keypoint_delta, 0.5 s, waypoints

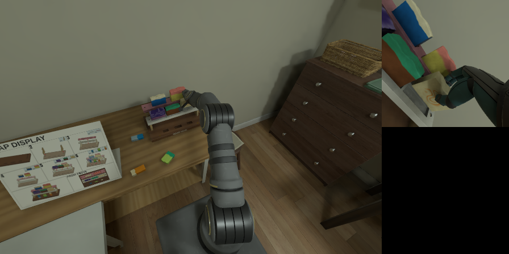R -21 601 764, 10 90 42, -39 -35 85, 20, tips 13 24 104, 20 56 105, 6 57 105. Base. Camera 735, 0 74 67, 100 0 0

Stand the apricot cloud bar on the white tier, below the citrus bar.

R500502503498497504510509480t501517495i499492498m500492497 B500500500
